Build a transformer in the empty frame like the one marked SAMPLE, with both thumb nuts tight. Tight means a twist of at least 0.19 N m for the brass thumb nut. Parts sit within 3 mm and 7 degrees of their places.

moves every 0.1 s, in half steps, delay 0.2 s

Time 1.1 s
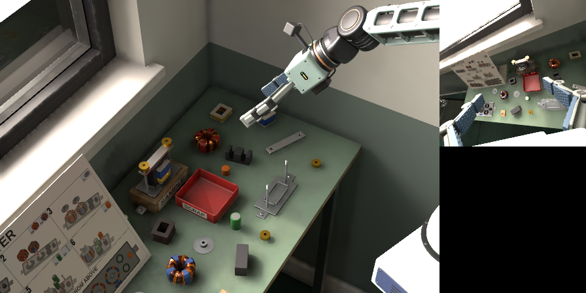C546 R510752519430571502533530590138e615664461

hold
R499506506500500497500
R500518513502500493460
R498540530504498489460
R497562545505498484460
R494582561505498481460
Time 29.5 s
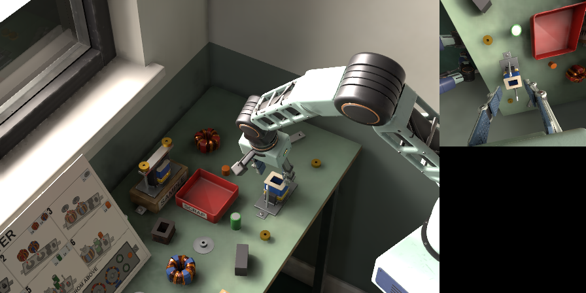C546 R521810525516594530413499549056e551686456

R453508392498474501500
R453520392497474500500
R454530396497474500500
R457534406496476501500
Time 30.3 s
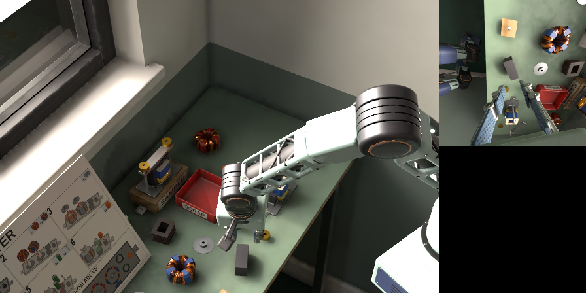C546 R503816483504595531401499515040e556686438

R495514494498496501500
hold
R500502500
hold
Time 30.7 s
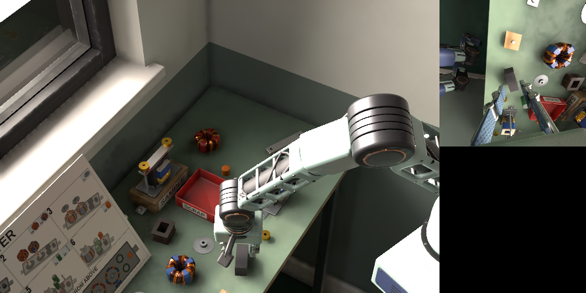C546 R501821479502595530400499509040e553688436

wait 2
R501508502
R501518502
R501524502
R500524503
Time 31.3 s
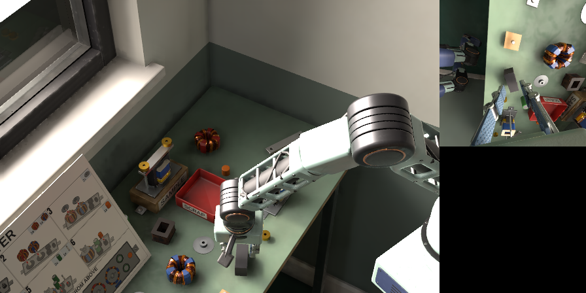C546 R501822479502596530400499509040e553689436

R500518503
R500514503
hold
hold
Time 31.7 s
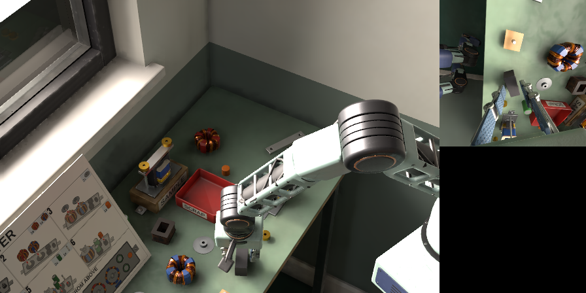C546 R501826480502595530400499510040e550692436

hold
R502500499500500500477
hold
R500500500
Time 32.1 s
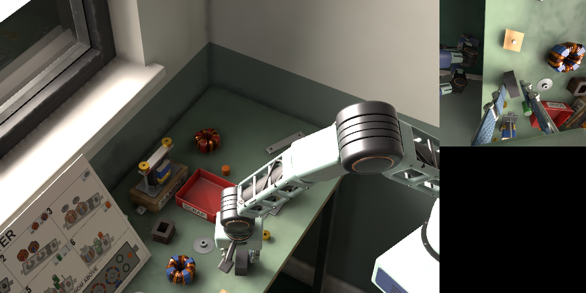C546 R501827480502595530400499510040e549692436

hold
hold
hold
hold
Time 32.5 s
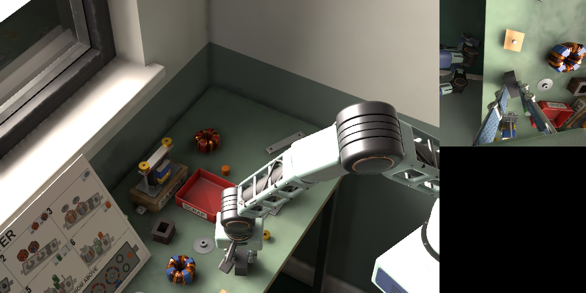C546 R502827480502595530400499510027e549692436

hold
R500486500
R500470503
R505446513500504500500
R513426526500510500500
R521416547500516500500
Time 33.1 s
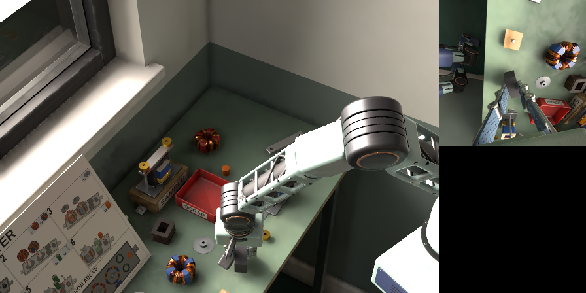C546 R502823480502596530400499510026e551690436

R530416568502518499500
R536428581500520497500
R539436589502522499500
R541450595502524499500
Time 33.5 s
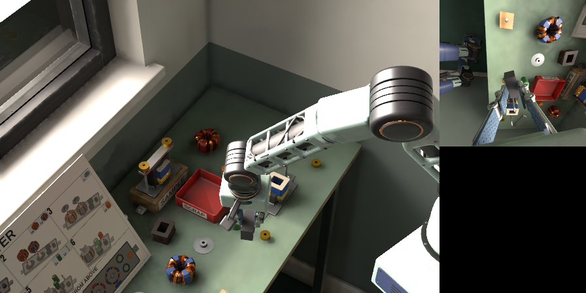C546 R507805492505596529402499521027e561681442

R545462600500526500500
R542484596500524500500
R543502594502524499500
R532528577502520499500
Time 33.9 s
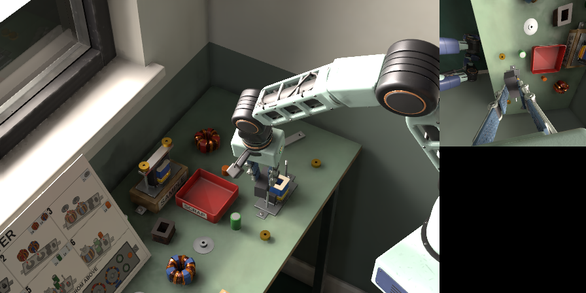C546 R515796510510596527407499537027e565676451

R523546556501516502500
R515554532503510500500
R508552514502506499500
R502540503
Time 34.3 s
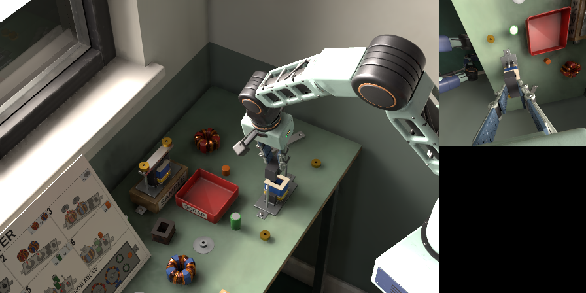C546 R523803529515596525415500552027e559680459

R500524500
R500510500
hold
hold
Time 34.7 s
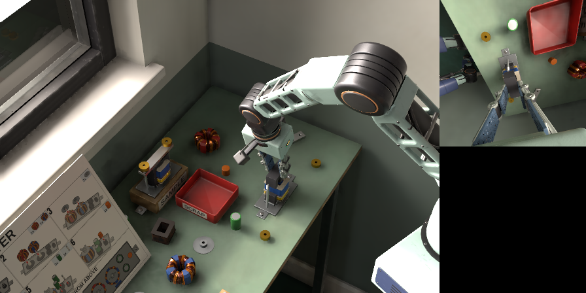C546 R524810530516595525416500554027e553684461

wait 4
R500500500
R500502500
R500506500501500502500
R499506498
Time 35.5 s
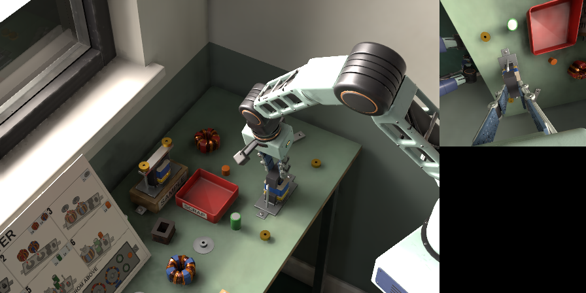C546 R524811530516595525416500554027e552685461

R500506497
R500506500
R501508502
R500508500
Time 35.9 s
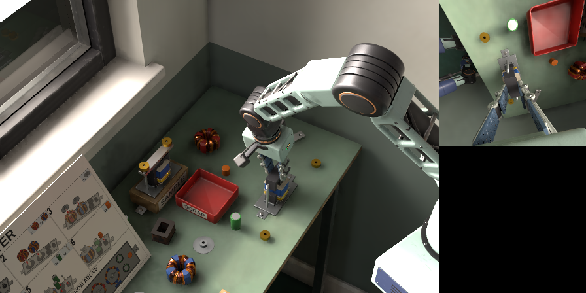C546 R524813529515595526416499554027e552685461

R500508500
R500510500
R500510500
R500510500
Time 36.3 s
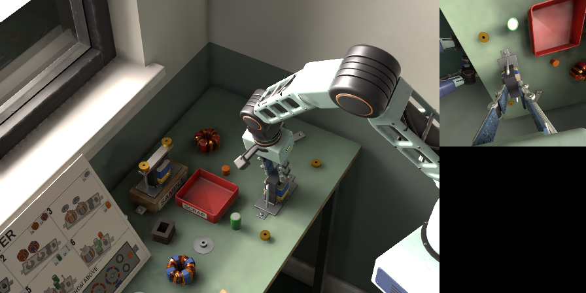C546 R524814530515595526416499554027e551686462

R500510500
R500510500
R500508500
hold
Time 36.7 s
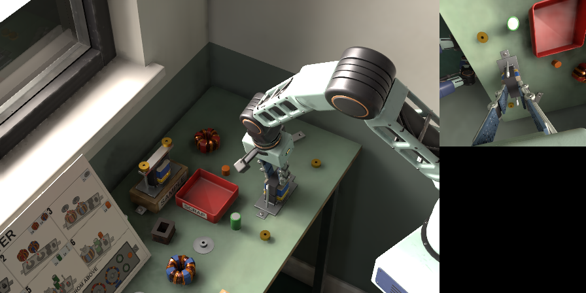C546 R524817530515595526416499553027e549688462

hold
R502502499500500500514
R502502499500500500509
hold
R500500500
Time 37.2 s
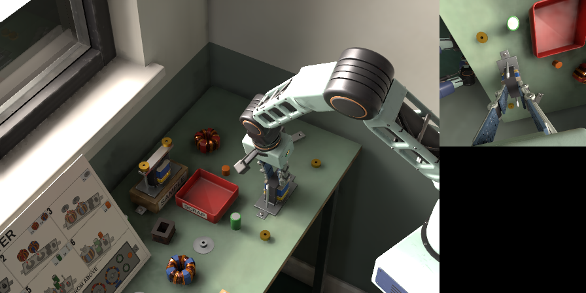C546 R524818530515595526416499554028e549688462

R500494500
R500482500
R501466507500504500500
R500454523500510500500
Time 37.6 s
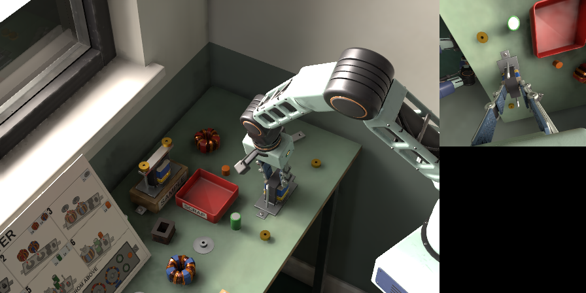C546 R524818530515595526416499553036e549688462

R504452548500516500500
R510458578502522499500
R511474598502526499500
R512496607500530497500
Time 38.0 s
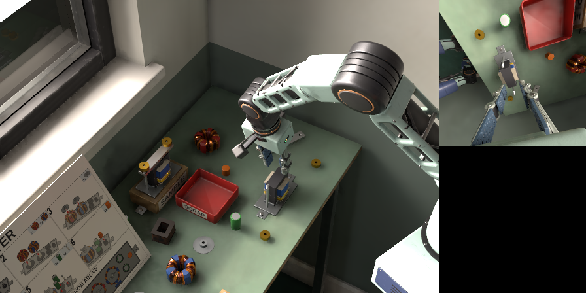C546 R524810533516595525418499558036e552685464

R515516607502530499500
R516538602502526499500
R518554588503522500500
R516566566501516502500
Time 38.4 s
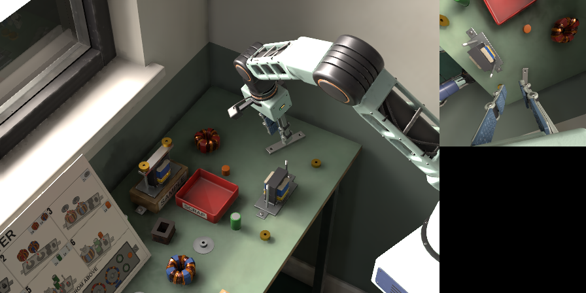C546 R527807557523595521434500575036e546693477

R513564543501512502500
R510558525503508500500
R505546513
R504530505
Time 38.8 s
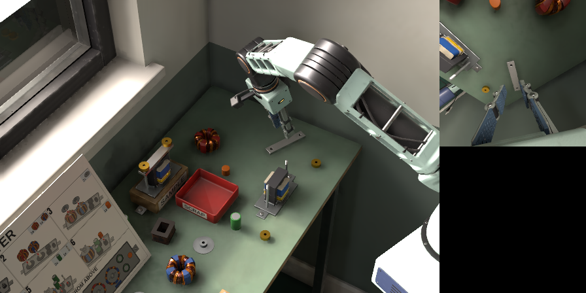C546 R531819573526595517445500584036e540707492

R501516502501500502500
hold
hold
hold
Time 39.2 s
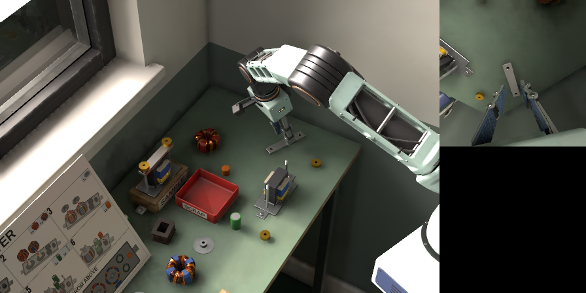C546 R532827575527595518447499585036e538711494

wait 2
R501508502
R504516502
R504522502
R502522503
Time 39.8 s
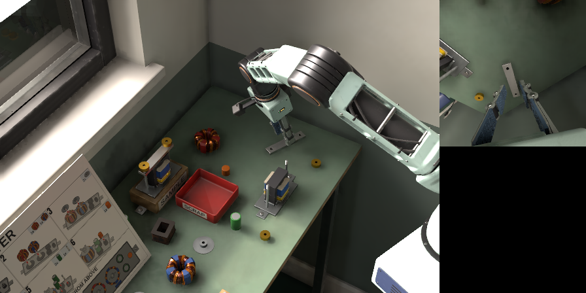C546 R532828575526595518447499585036e538712494

R501518502
R501510502
R500504500
hold
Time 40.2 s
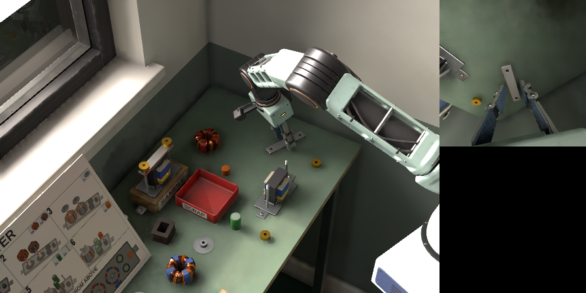C546 R532832575526595518447499585036e537714496

hold
hold
R500500500500500500476
hold
hold
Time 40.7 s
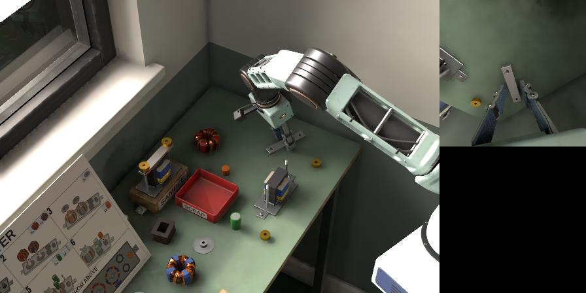C546 R532833575526595518447499585036e537714496

hold
hold
hold
hold
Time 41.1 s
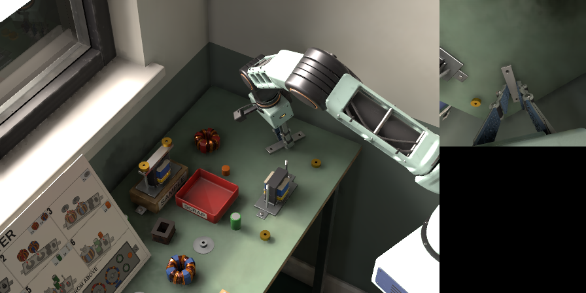C546 R532833575526595518447499585021e537714496

hold
R500484500
R499466496
R497440480500494500500
R493420462500488500500
R488416436500480500500
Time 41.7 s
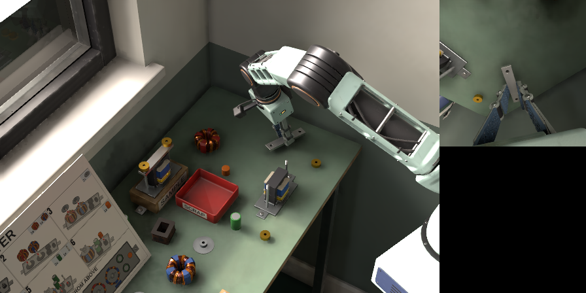C546 R532828574526595518446499584021e538712495

R484424411499476498500
R482442395499474496500
R478454388500472497500
R479470389499472498500
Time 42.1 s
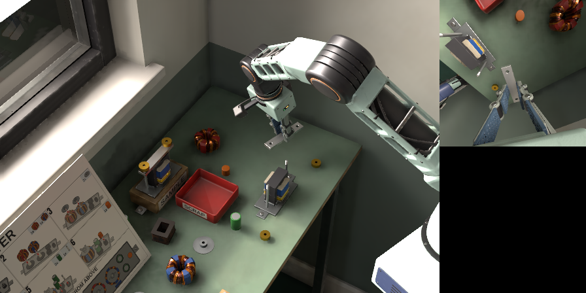C546 R529811559522595522433498575021e544696481

R483486404499476498500
R487502424499480498500
R490512445499484498500
R494518469497490500500
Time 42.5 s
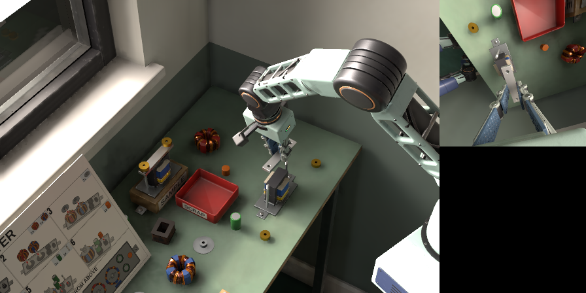C546 R525805536518595527420498560021e553685463

R497518490497496500500
R499512498
hold
R500500500
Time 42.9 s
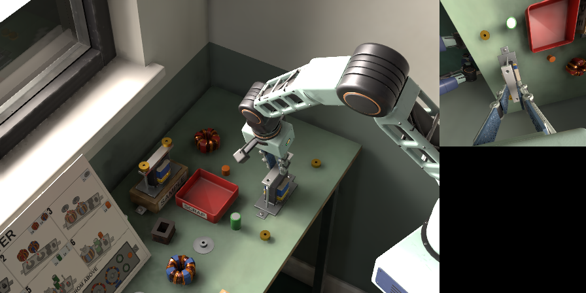C546 R524809530517595527416499554021e553684460

hold
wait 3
R500502500501498502500
R500504500
R500504500
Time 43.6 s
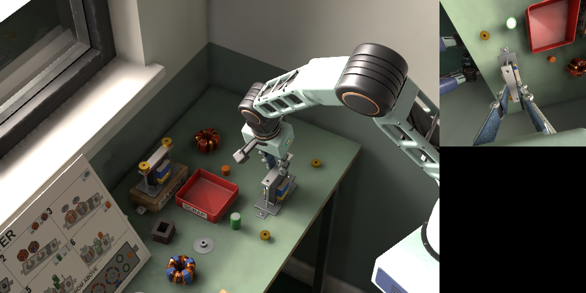C546 R524809530516595527416499554021e553684460

R500506500
R500508500
R500508500
R500506500
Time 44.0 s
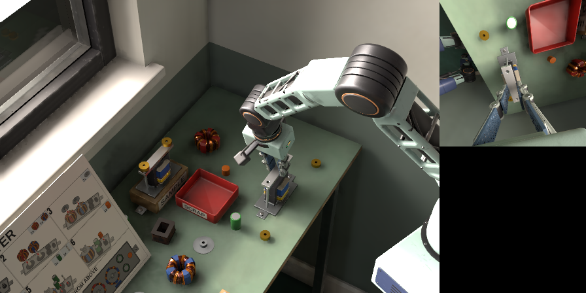C546 R524810530516595527416499554021e553684460

R500506500
R500508500
R500510500
R500510500
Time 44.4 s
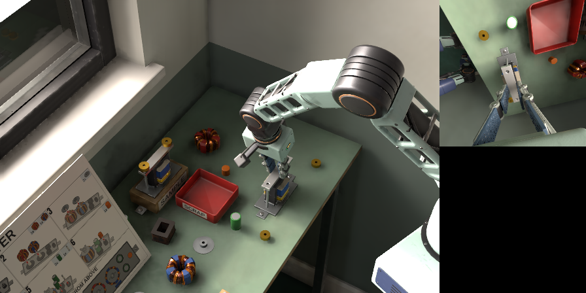C546 R524812530516595527416499554021e552685460

R500508500
R500508500
R500510500
hold
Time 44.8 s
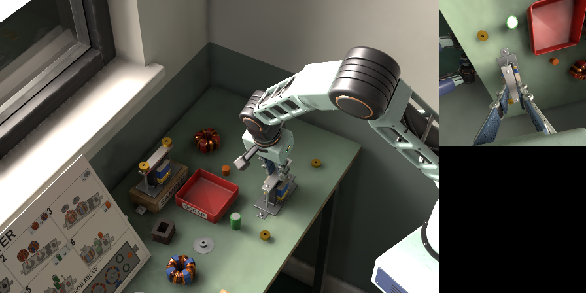C546 R524814530516595527416499554021e550686461

R500502500
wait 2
R500502500500500500515
R500502500500500500510
hold
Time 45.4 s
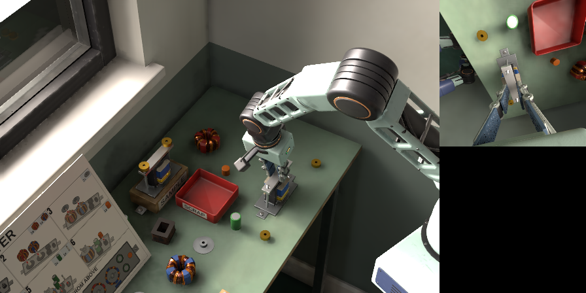C546 R524815530516595527416499554021e550687461

hold
R500492500500498500500
R499480498500496500500
R498468491496486501500
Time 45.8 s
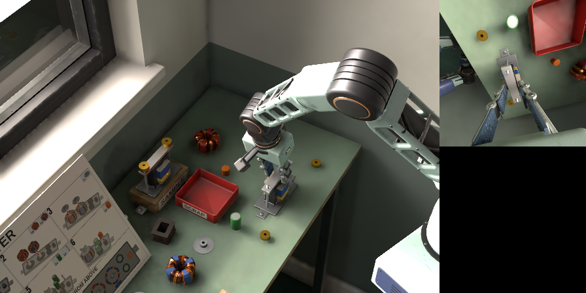C546 R524815530516595527416499554031e550687461

R496462482494468502500
R495468474492452503506
R489476460488442504500
R488488456486438501500
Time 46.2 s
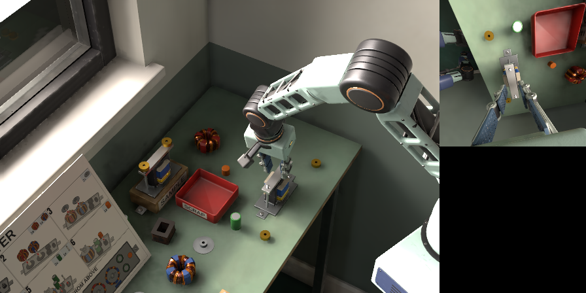C546 R524810529513595527411499546031e556682461

R486496453486434501500
R485506451486436498500
R487512451488436497500
R487520451486436495500
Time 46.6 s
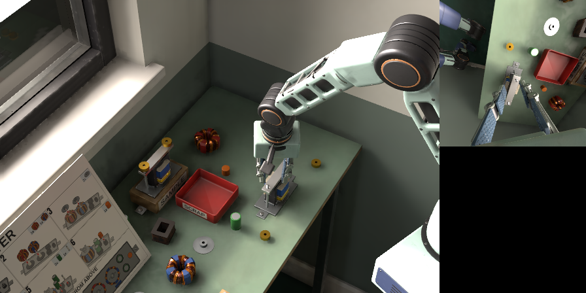C546 R521806519498598520400499496037e568674465

R487528451486436495500
R489538453487436493500
R491546456488440491500
R491550466491448495500
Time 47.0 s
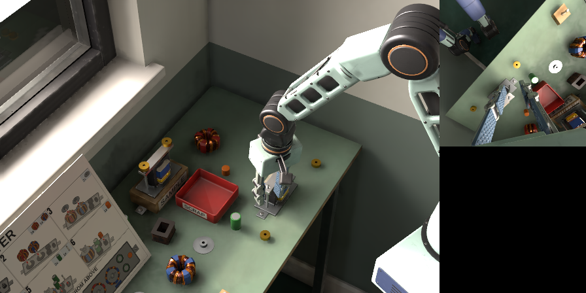C546 R518810508494599509413500450037e570674471

R493554475494458495500e458530520
R496548485496472495500
R499536493498484497500
R502518499
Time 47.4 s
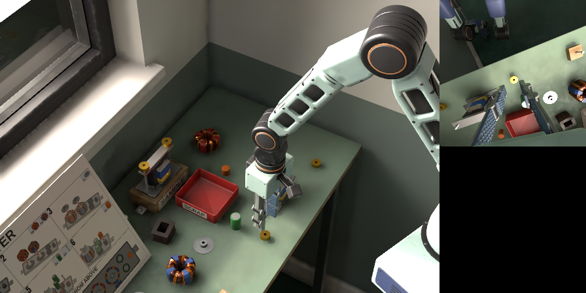C546 R516820501498600502437500422037e562679476

R500506500498498501500
hold
hold
R500500500
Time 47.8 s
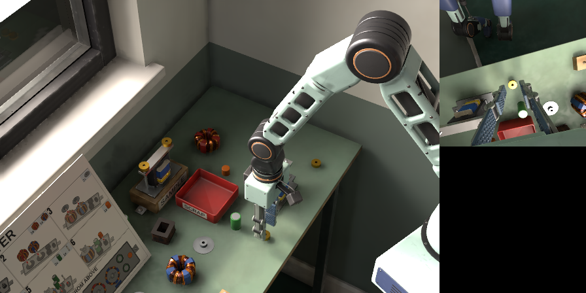C546 R516826499500600500446500416037e558682479

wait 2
R500508500
R500518500
R500524500
R500526500
